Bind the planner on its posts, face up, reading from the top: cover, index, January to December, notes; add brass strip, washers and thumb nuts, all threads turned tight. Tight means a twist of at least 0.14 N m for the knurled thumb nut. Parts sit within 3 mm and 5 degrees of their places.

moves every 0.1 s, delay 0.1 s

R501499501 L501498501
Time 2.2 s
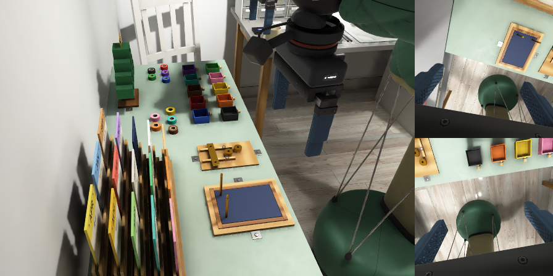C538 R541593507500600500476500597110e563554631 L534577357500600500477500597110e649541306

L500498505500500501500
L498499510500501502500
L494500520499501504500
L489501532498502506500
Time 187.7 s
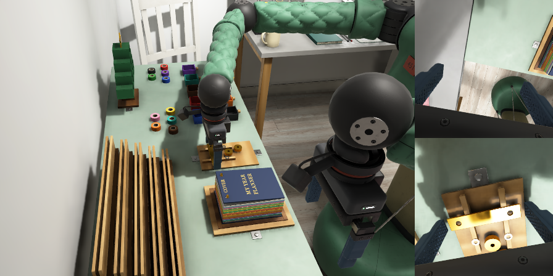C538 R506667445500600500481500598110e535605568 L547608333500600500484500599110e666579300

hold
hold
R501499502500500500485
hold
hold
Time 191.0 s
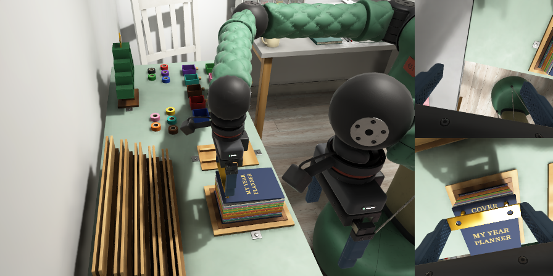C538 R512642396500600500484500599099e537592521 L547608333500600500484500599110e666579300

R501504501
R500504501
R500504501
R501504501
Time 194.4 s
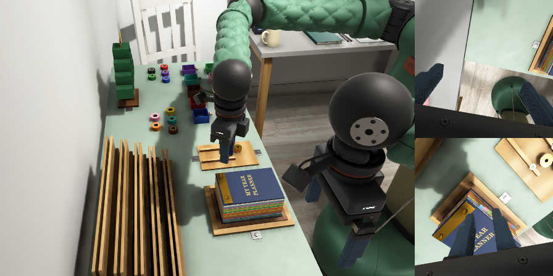C538 R514641414500600500544500590024e535590538 L547608333500600500484500599110e666579300

R502499520500519500500
R503499520500519500500
R503498520500519499500
R502498520500518499500
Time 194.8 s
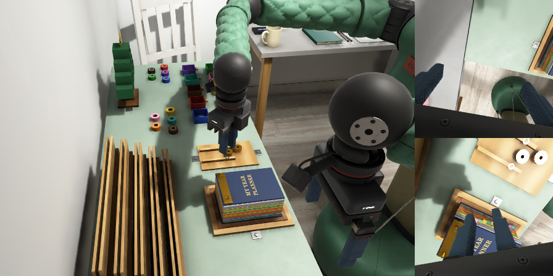C538 R515641422500600500567500574024e534590546 L547608334500600500484500599110e666579300

R502499520500519500500
R503499520500519500500
R503498520500519500500
R502498520500519500500
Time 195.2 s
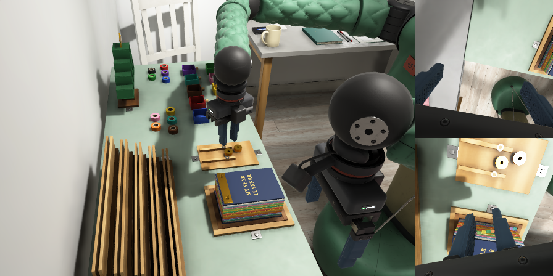C538 R516641430500600500585500552024e534590555 L547608333500600500485500599110e666579300

R502498520500519500500
R503499520500519500500
R503506519500517500500
R502517515500514500500e500509508
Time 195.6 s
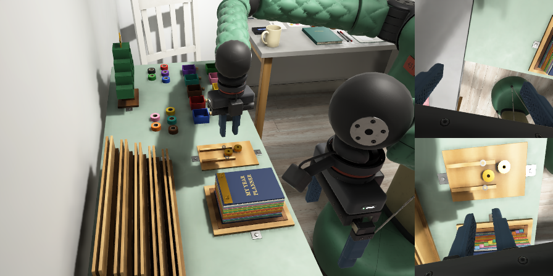C538 R517642438500600500596500526024e535589563 L547608333500600500484500599110e666579300

R501528510500509500500e499515502
R501532504e498520496
R501530502e498520494
R501521501e499513495
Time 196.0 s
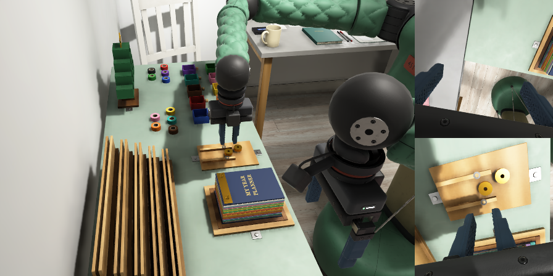C538 R517654441500600500599500516024e535594567 L547607333500600500484500599110e667579300

R501513501500500500500
R501503501
hold
hold
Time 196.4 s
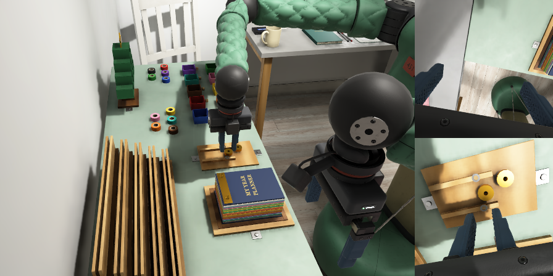C538 R517659441500600500599500516024e535597566 L547607333500600500485500599110e666579300

hold
R500500501
R501502501
R501504501
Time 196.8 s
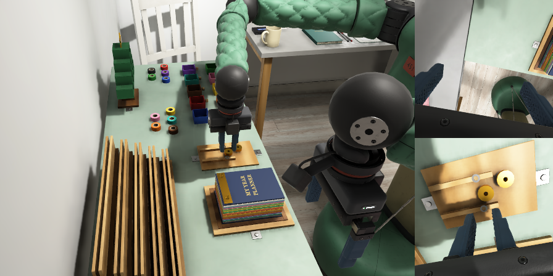C538 R517659441500600500599500516024e535597567 L547608333500600500484500599110e666579300

R501504501
R501504501
R501503501
R500504501
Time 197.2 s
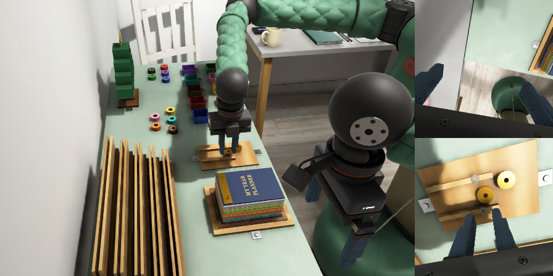C538 R517662441500600500599500516024e535598567 L547608333500600500484500599110e666579300

R500504501
R501504501
R501503501
R501503501
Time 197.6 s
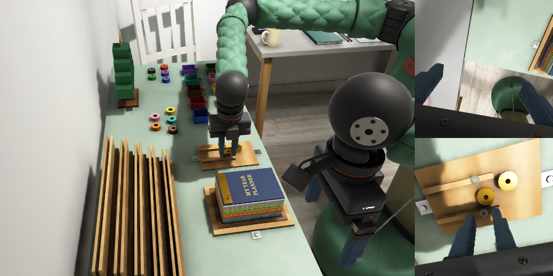C538 R517664441500600500599500516024e535599566 L547608333500600500484500599110e666579300

R501503501
R501504501
R501504501
R500503501
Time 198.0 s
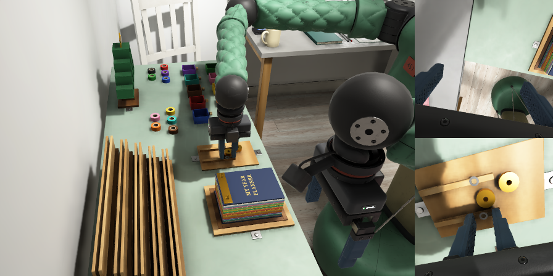C538 R517666441500600500599500516024e535600566 L547608333500600500484500599110e666579300

R500503501
R501502501
R501498501
hold
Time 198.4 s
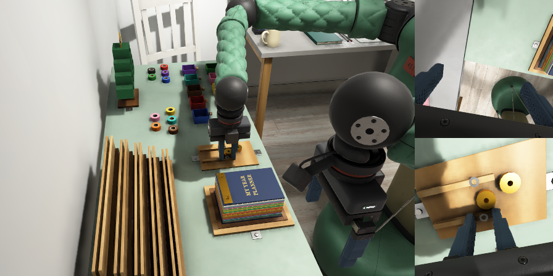C538 R517667441500600500599500516024e535601566 L547607334500600500484500599110e666579300

hold
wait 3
R501499501
R501499501500500500476
hold
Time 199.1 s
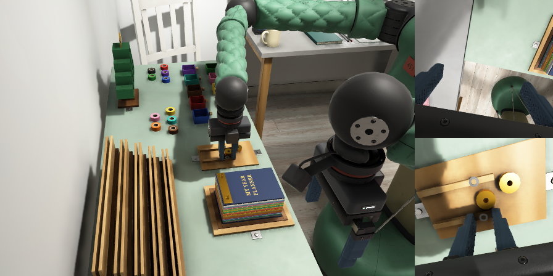C538 R517667441500600500599500516024e535601566 L547607333500600500484500599110e666579300

R500499501
hold
R501498501
R501492501
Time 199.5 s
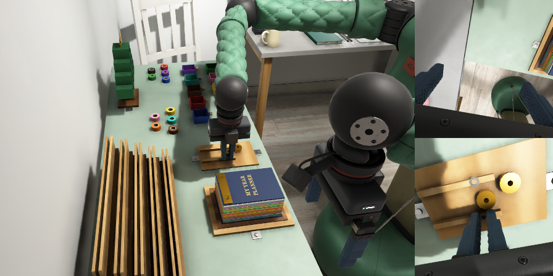C538 R517667441500600500599500516011e535601566 L547608333500600500484500599110e666579300

R501484501
R501469501
R501457501
R500448501
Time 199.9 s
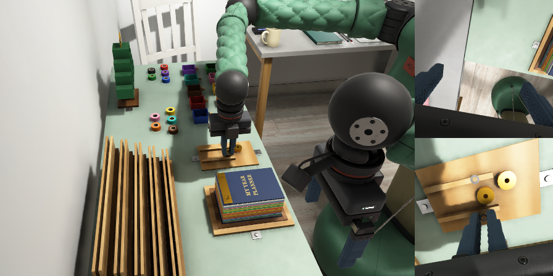C538 R517660441500600500599500516011e535598566 L547608333500600500485500599110e666579300

R500445498
R500454483
R499468465
R499484452e498493445
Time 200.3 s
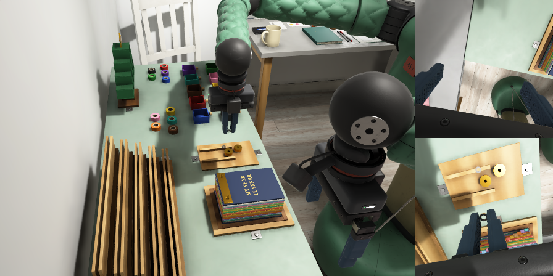C538 R517639438500600500599500516011e535588563 L547607334500600500484500599110e666579300

R498494447e500497442
R499498445
R499498447
R499498446
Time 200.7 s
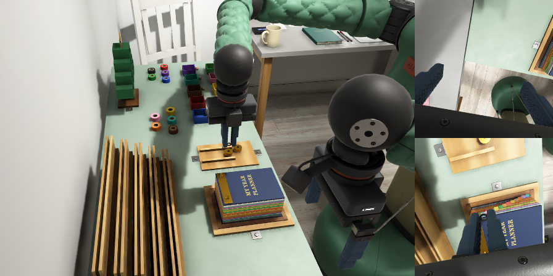C538 R515636416501600501599499516011e535585541 L547608333500600500484500599110e666579300

R498500447
R499507453
R499514463
R499517479
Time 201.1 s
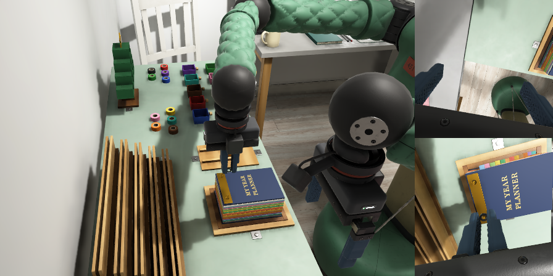C538 R514637393501600501599499516011e538586518 L547608333500600500485500599110e666579300

R499514494
R500507501
hold
R502499501
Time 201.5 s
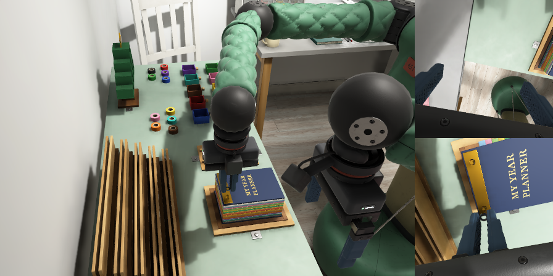C538 R513643387500600500599500516011e539589512 L547608334500600500485500599110e666579300

hold
hold
hold
R501500501
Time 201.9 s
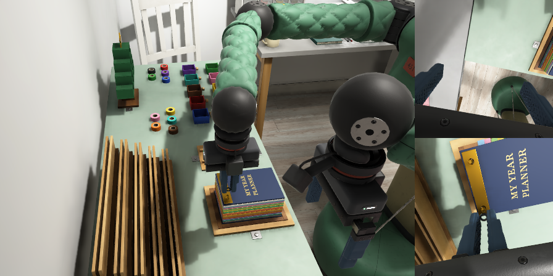C538 R514643387500600500599500516011e539589512 L547608333500600500484500599110e666579300

R500502501
R500504501
R501504501
R501504501
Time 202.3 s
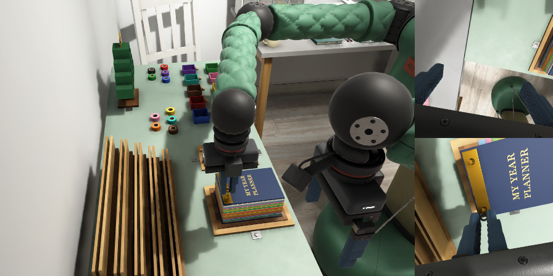C538 R513644387500600500599500516011e539590512 L547608333500600500485500599110e666579300

R501503501
R501503502
R501503502
R501503501
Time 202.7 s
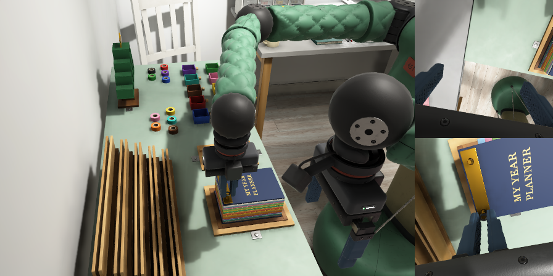C538 R514647387500600500599500516011e539591512 L547608333500600500484500599110e666579300

R501503501
R501504501
R500504501
R501503501
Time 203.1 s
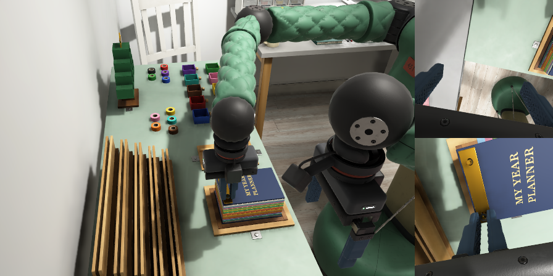C538 R514649387500600500599500516011e539592512 L547608333500600500485500599110e666579300

hold
R501499502
hold
hold
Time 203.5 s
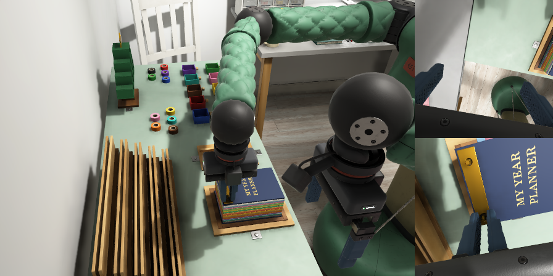C538 R514650387500600500599500516011e539593512 L547608333500600500484500599110e666579300

R501498501500500500510
hold
hold
hold
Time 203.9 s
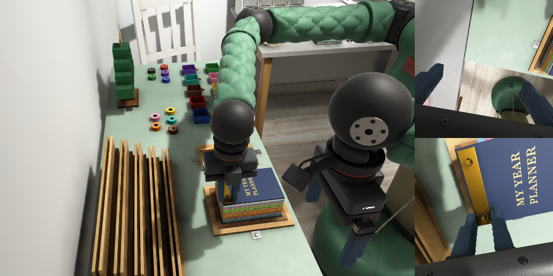C538 R514650387500600500599500516021e539593512 L547608333500600500485500599110e666579300

R501496501
R501490501
R501484505499500500503
R501478513
R500478526
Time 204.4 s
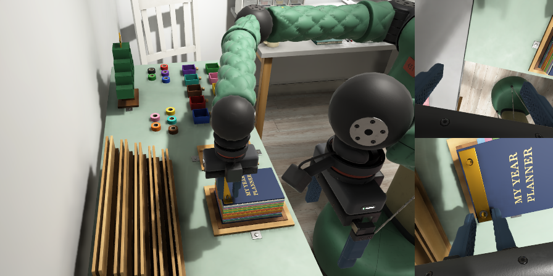C538 R514646388500600500599500516024e538590515 L547608333500600500485500599110e666579300

R500486541
R501495551
R501499554
R501499555
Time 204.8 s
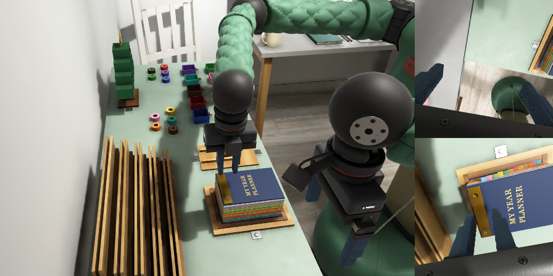C538 R514641403500600499599500516024e536588529 L547607334500600500485500599110e666579300

R501499554
R501499555
R501499554e500502544
R501499554e502502543
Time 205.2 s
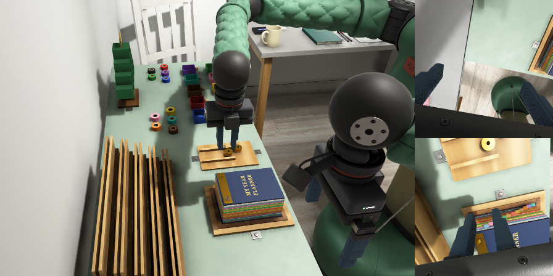C538 R514641426500600499599500516024e534589552 L547608333500600500484500599110e666579300

R501499554e504503544
R501505548
R501515537
R501527522
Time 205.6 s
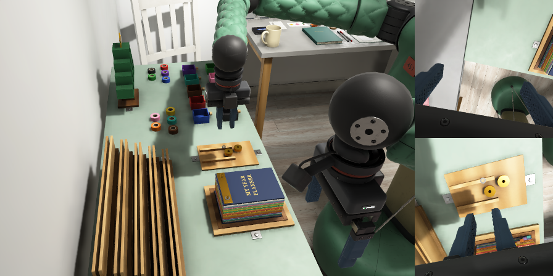C538 R515642448500600499599500516024e537589573 L547607334500600500484500599110e666579300

R501533510
R500530502
R501522500
R501513501
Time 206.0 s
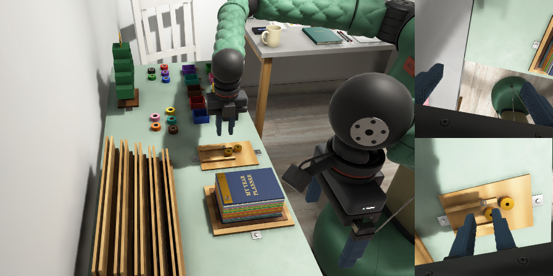C538 R515655453500600499599500516024e537596578 L547608333500600500484500599110e666579300

hold
hold
R501498501
hold
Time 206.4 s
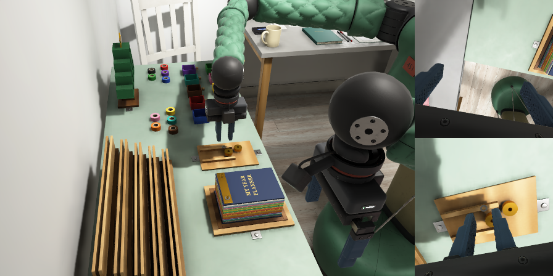C538 R515659453500600500599500516024e537598578 L547607334500600500485500599110e666579300

R500500501
R500501503
R500503504
R501504503
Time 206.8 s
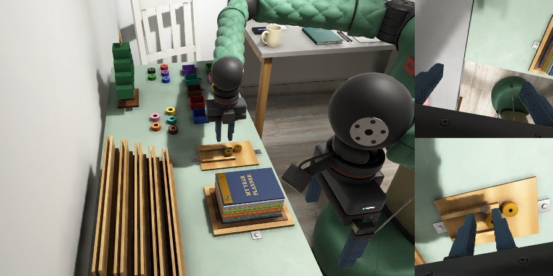C538 R515660454500600500599500516024e537598579 L547608333500600500484500599110e666579300

R501504501
R501504501
R500505501
R500505501
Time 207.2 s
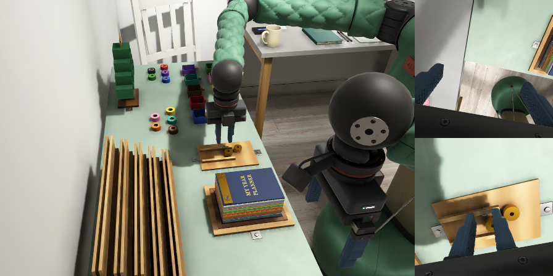C538 R515662454500600500599500516024e537599579 L547608333500600500485500599110e666579300

R501504501
R501504501
R501504501
R501505501
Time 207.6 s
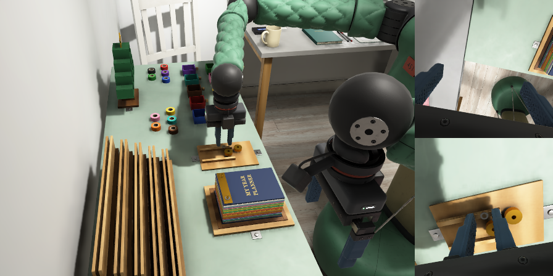C538 R515665454500600499599500516024e537601579 L547608333500600500484500599110e666579300

R501504501
R501504501
R501504501
hold
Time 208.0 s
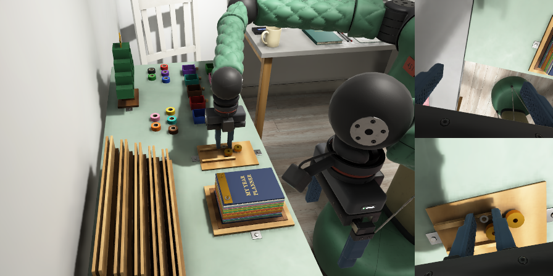C538 R515667454500600499599500516024e537602579 L547607333500600500485500599110e666579300

R501499501
hold
hold
hold
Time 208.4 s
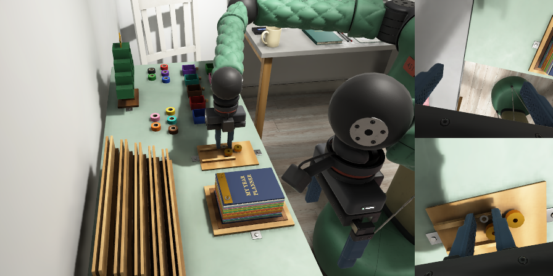C538 R515667454500600500599500516024e537602579 L547608333500600500485500599110e666579300

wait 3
R500499502500500500476
hold
hold
R501499501
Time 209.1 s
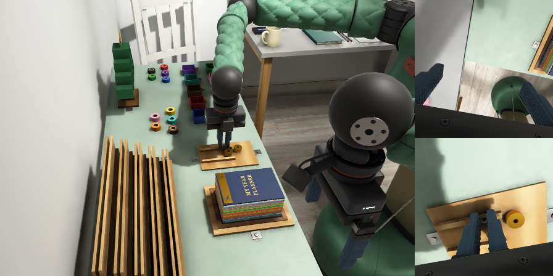C538 R515667454500600500599500516011e537602579 L547608333500600500484500599110e666579300

R501498501
R501493501
R501485501
R501472501
R501460501
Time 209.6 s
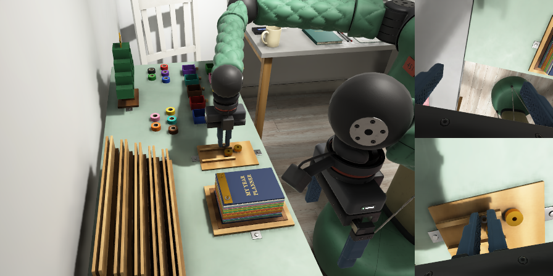C538 R515664454500600500599500516011e537601579 L547608333500600500485500599110e666579300

R501450500
R501449498
R499454487
R498462473e495482465
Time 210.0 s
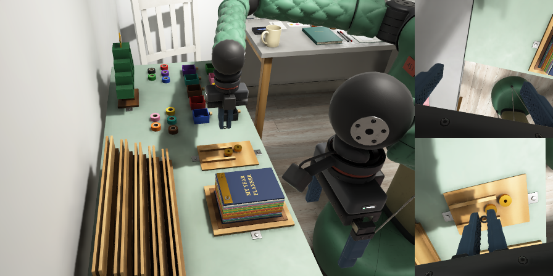C538 R515646454500600500599500516011e538592579 L547607333500600500484500599110e666579300

R498478460e494488454
R498491452
R498499448
R497499449
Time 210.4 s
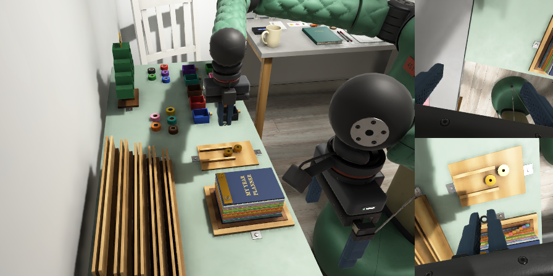C538 R513635435501600500599499516011e535586557 L547608333500600500484500599110e666579300

R497499450
R498499450
R498506457
R499514467
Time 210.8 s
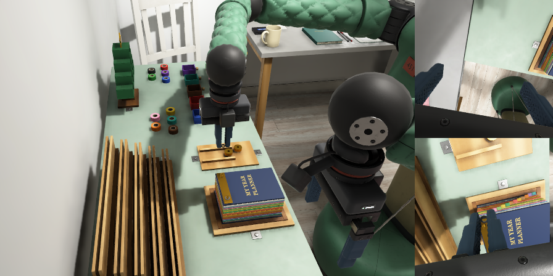C538 R511636415501600500599499516011e535586540 L547608334500600500485500599110e666579300

R499517483
R500513495
R500507501
R501501502
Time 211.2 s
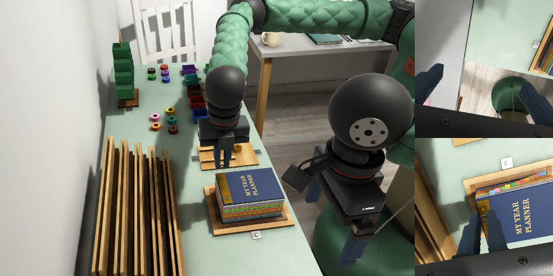C538 R511642405500600500599500516011e535590531 L547608333500600500485500599110e666579300

hold
hold
hold
R500501501
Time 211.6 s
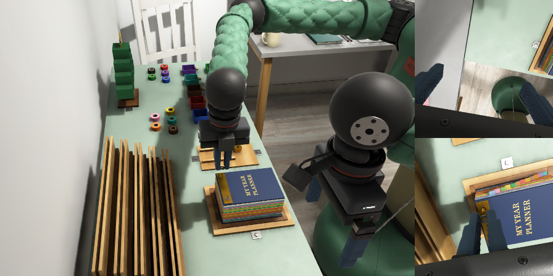C538 R511643405500600500599500516011e535590531 L547607333500600500484500599110e666579300

R500503502
R501504502
R501504501
R501504501
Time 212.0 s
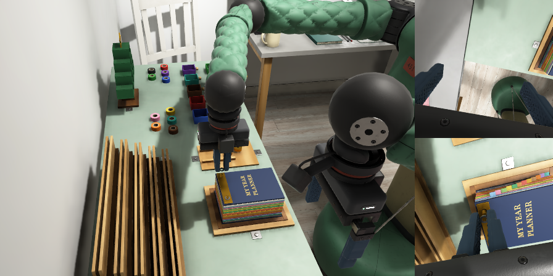C538 R511645406500600500599500516011e535591531 L547608333500600500484500599110e666579300

R501503501
R501503501
R501503501
R501504501
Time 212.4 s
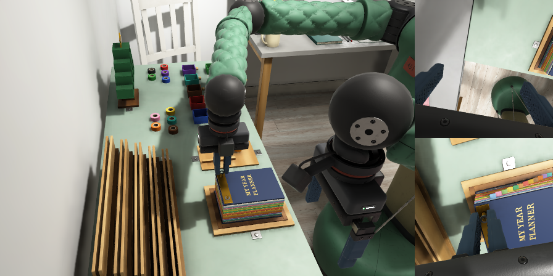C538 R511647406500600500599500516011e535592531 L547608333500600500484500599110e666579300

R500504501
R500504501
R501503502
hold
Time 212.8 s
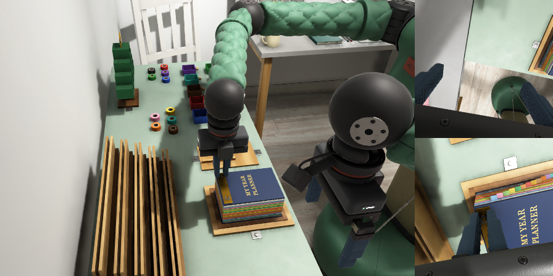C538 R510649405500600500599500516011e535593531 L547608333500600500484500599110e666579300

R501500501
hold
hold
R501498502500500500510
